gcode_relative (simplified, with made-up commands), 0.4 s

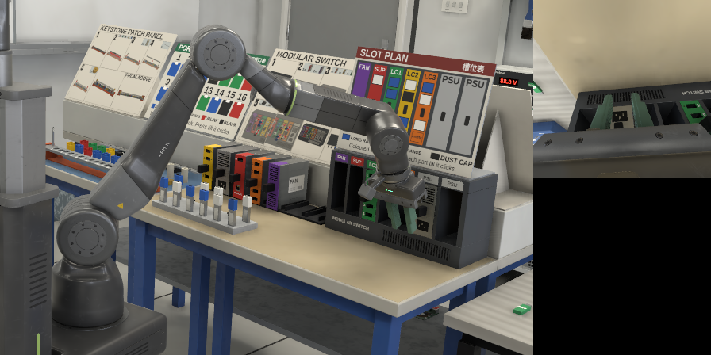R 478 -504 85, 43 -9 -90, 21 98 0, 28. Base. Camera -1108 -1045 574, 85 47 -24, 50 -86 7

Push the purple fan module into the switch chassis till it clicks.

G91 G1 X14.9 Y79.1 Z2.8
